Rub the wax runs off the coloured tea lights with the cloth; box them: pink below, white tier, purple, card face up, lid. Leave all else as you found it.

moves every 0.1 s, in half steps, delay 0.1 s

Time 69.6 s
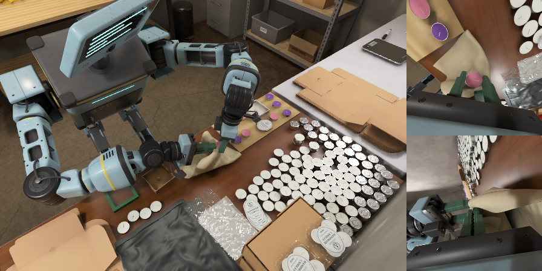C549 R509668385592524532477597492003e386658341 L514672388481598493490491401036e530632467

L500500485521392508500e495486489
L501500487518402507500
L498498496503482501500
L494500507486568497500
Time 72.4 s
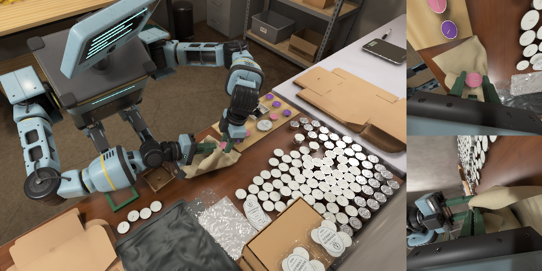C549 R509668385592524532477597492003e386659341 L519672389480598493523498403036e530631468

L500500500500498500500
L499500498
hold
hold
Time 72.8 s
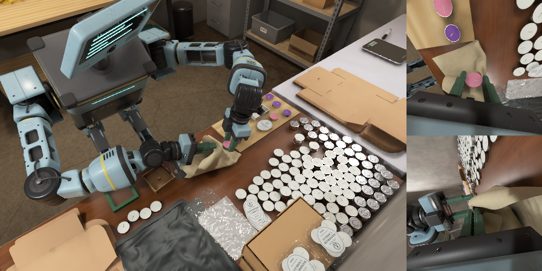C549 R509668385592524532477597492003e386659341 L521672389480598493527499404036e531631469

L478502499505474502500
L457504497510454502500
L460502498504480500500
L476498500498508501500
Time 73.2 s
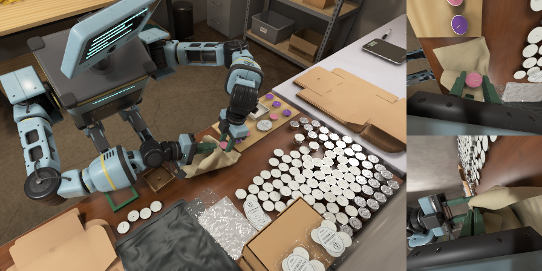C549 R509668385592524532477597492003e386659341 L516672389480598493543502410036e530631468

L489500496503488501500
L497502488510456502500
L498502486511442506500e495488489
L500504489511448504500
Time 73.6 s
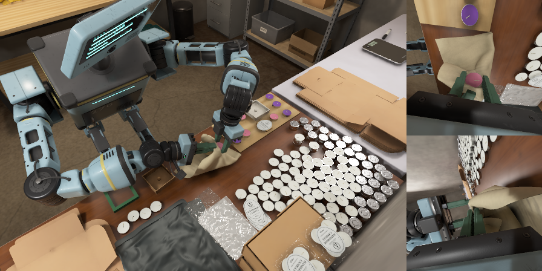C549 R509668385592524532477597492003e386659341 L513672388481598493555505417036e530630467

L497502497501490502500
L495502504490536498500
L493504509488558497500
L494504511490558498500
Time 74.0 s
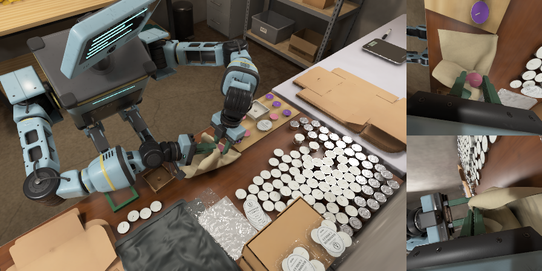C549 R509668385592524532477597492003e385659341 L513673387481598493562506422036e530630467

L503498507496522500500
L517492504503484501500
L533490505505472502500
L543494510505476502500e501490508
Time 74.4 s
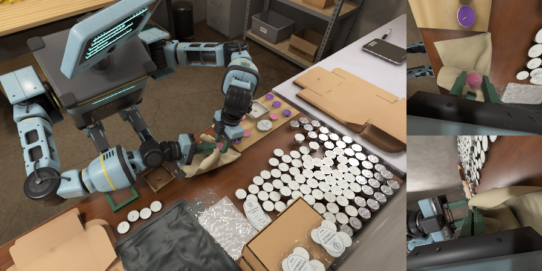C549 R509668385592524532477597492003e386659341 L514673388480598493548503413036e530631468

L532498508503486501500
hold
hold
hold
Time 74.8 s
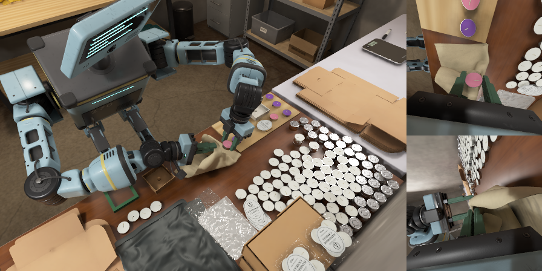C549 R509668385592524532477597492003e386659341 L520672390480598493558506419036e531630470

hold
hold
L516500506
L529500518502500499500
L531506547502500495500
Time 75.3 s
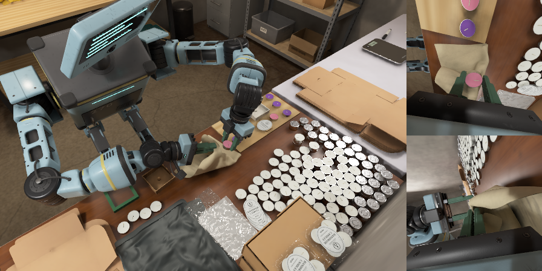C549 R509668385592524532477597492003e386659341 L521672390480598493558505419036e531630470

L524514577502500490500
L518518597505502487500
L514522607507502486500
L511522611506502484500
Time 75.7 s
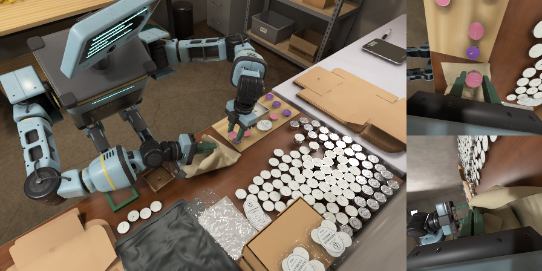C549 R509668385592524532477597492003e386659341 L527675405487599495558503419036e533632484

L512522608504502485500e495508600
L509526592506502489500
L506534569505502491500
L504544540
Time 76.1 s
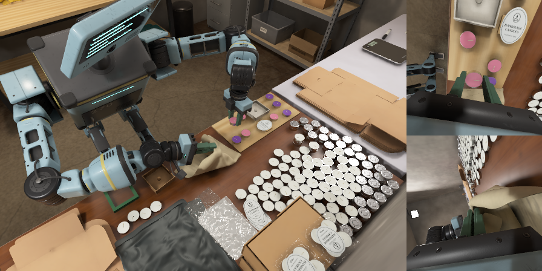C549 R509668385592524532477597492003e386659341 L529680428498600498557500418036e532634505

L502548514
L501538502502500499500
L500524500
L500512500
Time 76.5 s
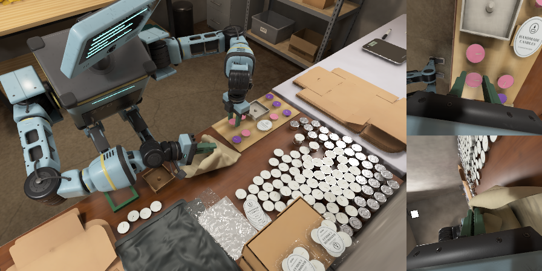C549 R509668385592524532477597492003e386659341 L530690433500600500557500418036e532638510

L500504500498500501510
hold
hold
hold
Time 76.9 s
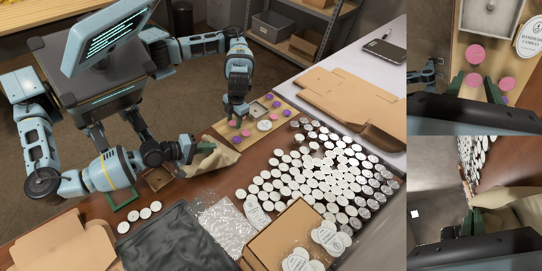C549 R509668385592524532477597492003e386659341 L530691433500600500557500418046e532638510

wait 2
L500480500
L505460507500496500500
L526464526500484500500
L546478546502474499500
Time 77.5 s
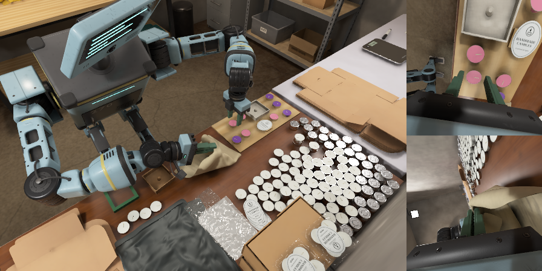C549 R509668385592524532477597492003e386659341 L531686435500600499559500419046e531637511

L544496546502478499500
L532508534500486500500
L516508517
L506502504
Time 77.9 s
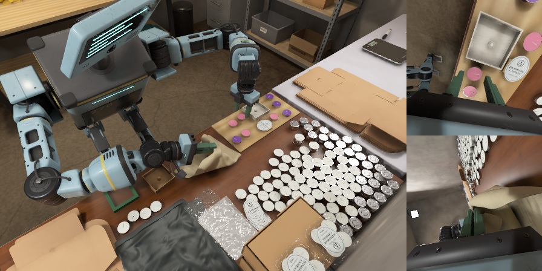C549 R509668385592524532477597492003e386659341 L539685443500600500570500429046e529639518

hold
hold
L498514501
L497526499
L500528500
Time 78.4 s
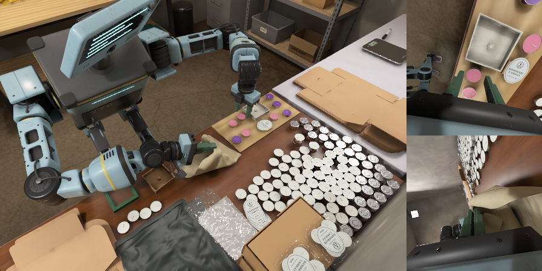C549 R509668385592524532477597492003e386659341 L539686443500600500570500428046e529639519

L500520500
L500510500
L500504500
hold
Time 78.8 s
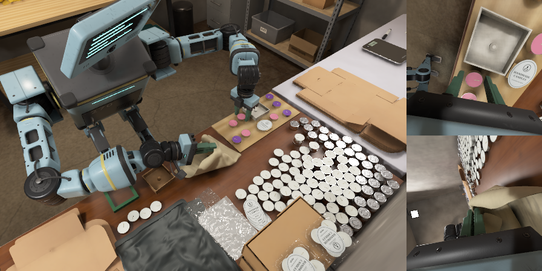C549 R509668385592524532477597492003e386659341 L539691443500600500570500428046e529640519

L500500500500500500495
hold
L500500500500500500495
hold
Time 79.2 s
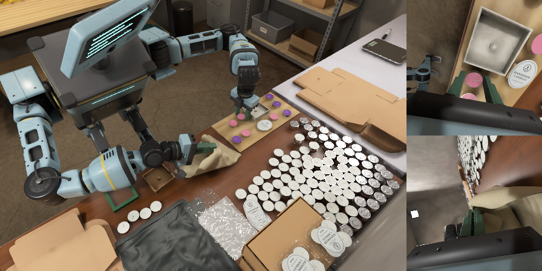C549 R509668385592524532477597492003e386659341 L539691443500600500570500428041e529640519

L500500500500500500495
hold
L500500500500500500495
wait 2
L500480500
L499460498e503484497
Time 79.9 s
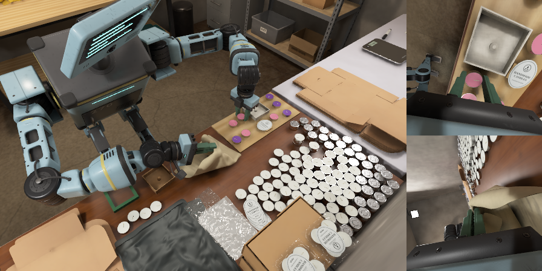C549 R509668385592524532477597492003e386659341 L539690443500600500570500428036e529640519

L496446480498506501500
L491442458497516503500
L483458427494530507500
L476476399493542509500
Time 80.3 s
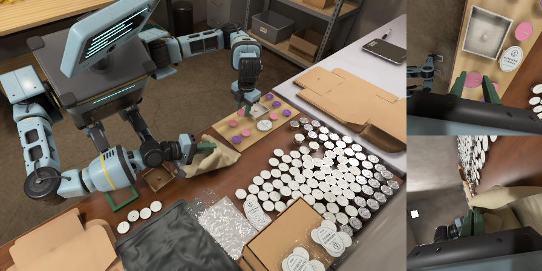C549 R509668385592524532477597492003e386659341 L538679437498600498563500423036e530636515

L472484386491548510500
L473484381490548511500e509482396
L471484382490548511500e501484393
L470484386490548511500e494488391
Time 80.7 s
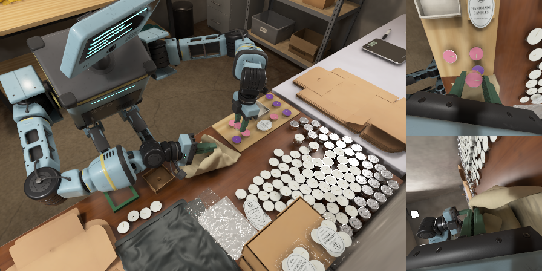C549 R509668385592524532477597492003e386659341 L532675412488599494532498405036e534633493

L467486399491542510500
L461488415492532508500
L459494446494518502500
L466498476
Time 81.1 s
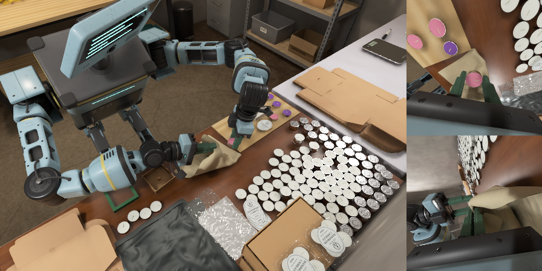C549 R509668385592524532477597492003e386659341 L524672391480598494504494400036e531631471

L480500494
L493500499
hold
hold
L480502494
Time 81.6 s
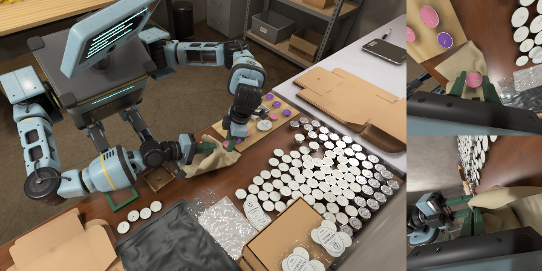C549 R509668385592524532477597492003e386659341 L521672389481598493503493400036e531631469

L460502489498504501500
L464500492496524500500e497494493
L477498497493534499500
L489498496503482501500
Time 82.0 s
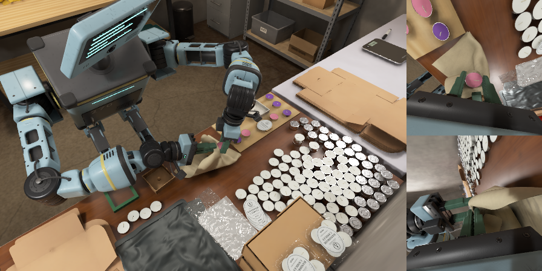C549 R509668385592524532477597492003e386659341 L515672387480598493495492400036e530631467

L498498490518420505500
L501498487523392508500
L500500489518402507500e496486491
L498500496503480503500e498490501
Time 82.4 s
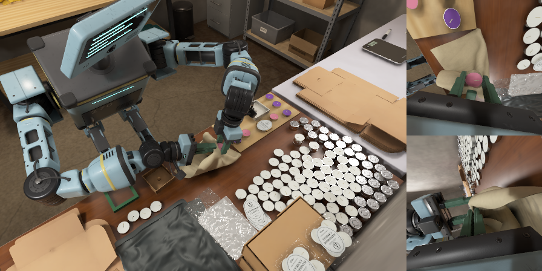C549 R509668385592524531477597492003e385659341 L514672386481598494537501407036e529630465

L498500505486566497500
L495500509478606494500
L493500509478598494500
L496502502496518500500e501500502
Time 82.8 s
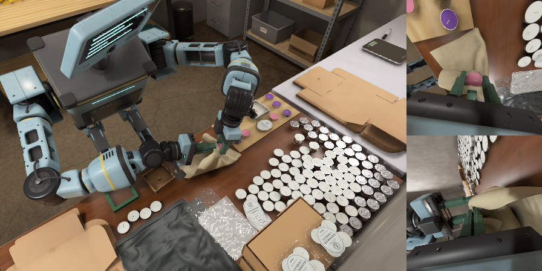C549 R509668385592524532477597492003e386659341 L514672387480598493511495401036e530630466

L499500494513434505500
L502500488523396508500
L502502488520402506500e495490489
L499500498503480501500e499494498
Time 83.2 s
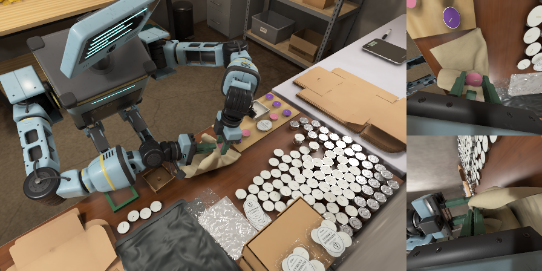C549 R509668385592524531477597492003e386659341 L514672386480598493537501407036e529630465

L496500506485566496500
L494500511478606494500
L494500511481600495500e504510509
L496500502496520500500e500496500
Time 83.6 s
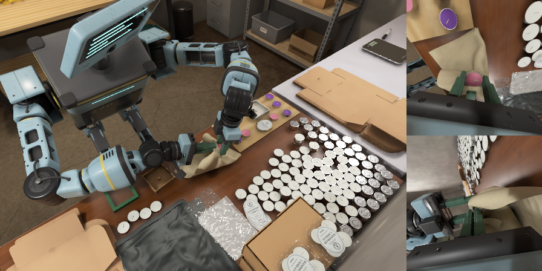C549 R509668385592524532477597492003e386659341 L513673387481598493512495401036e530631466

L500500491515434504500
L502500488523394508500
L502502490518402507500e497488493
L499502498501482502500e500492504
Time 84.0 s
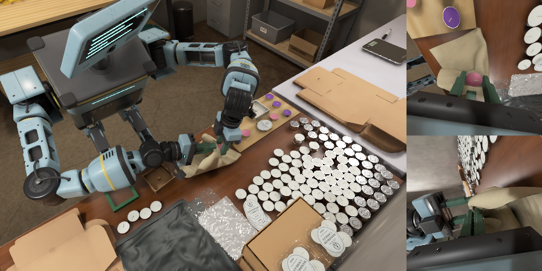C549 R509668385592524531477597492003e386659341 L513673386481598494537501407036e529630465

L496500506485566496500
L495500509478604494500
L495502509482598495500
L496502502497520499500
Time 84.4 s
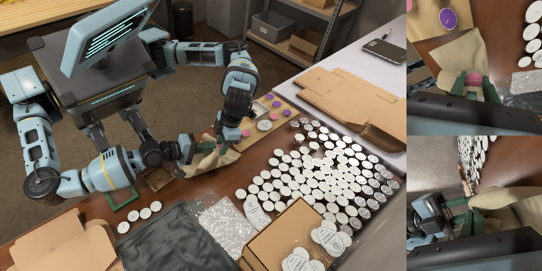C549 R509668385592524532477597492003e386659341 L513673387481598492511495401036e530631466

L499502494513434505500e498490494
L502502488521394508500
L502500490521398508500
L508494499508462503500
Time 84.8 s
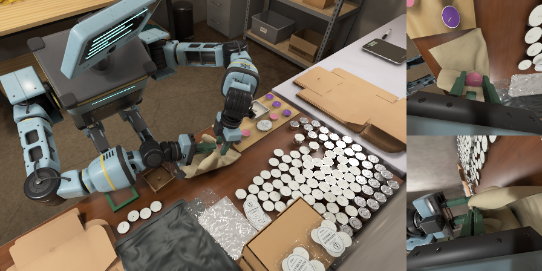C549 R509668385592524532477597492003e386659341 L513673386480598493538501407036e530630466

L515490509495530498500e501496508
L531492517489552496500e505500515
L541496519489546496500e506502519
L530500513495526498500
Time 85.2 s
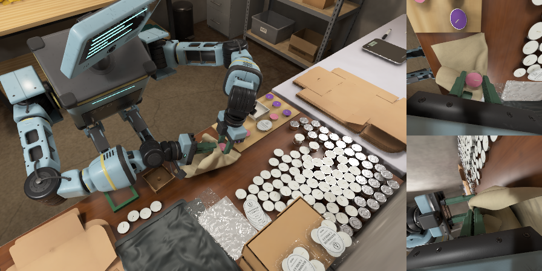C549 R509668385592524532477597492003e386659341 L517672387480598493536501407036e530629467

hold
hold
L500500500500500500500
hold
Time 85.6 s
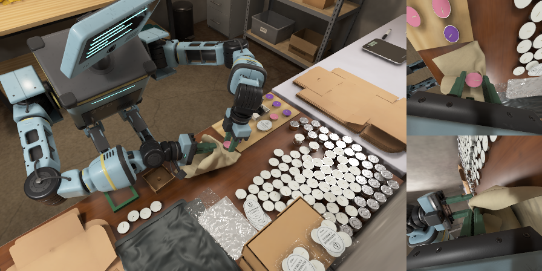C549 R509668385592524532477597492003e386659341 L521672389480598493525498403036e530630469

L503500501
L514500507500502500500
L529502516500506500500
L532504534498526496500
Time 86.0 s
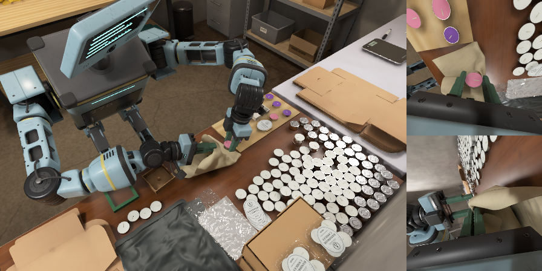C549 R509668385592524532477597492003e386659341 L522672390480598493524498403036e531630469

L527508553496550495500
L522510571495570493500
L522512580494584492500e510508568
L521514584493590490500e508508569
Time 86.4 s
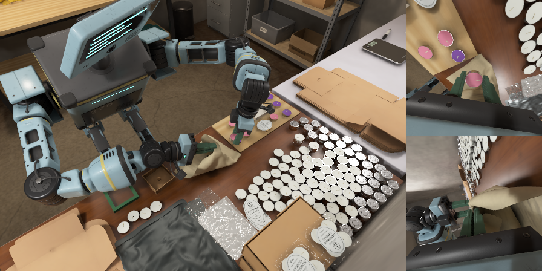C549 R509668385592524532477597492003e386659341 L528673401482598497489495401036e533632478

L521514584494590492500e504508570
L521514584494590492500
L521514584494590492500
L521514584494590492500
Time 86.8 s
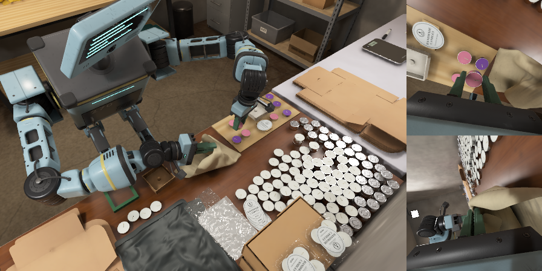C549 R509667385592524532477597492003e386658341 L533677419490599502428494431036e534634494

L520514581494588492500
L518520573494580492500
L515530559495566493500
L509540535498540496500
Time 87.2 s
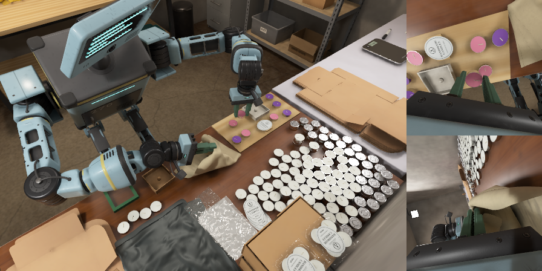C549 R509668385592524532477597492003e386659341 L537680437498600501401498489036e531638512

L504548514499516498500
L502540504
L501526502
L500512500500500500500
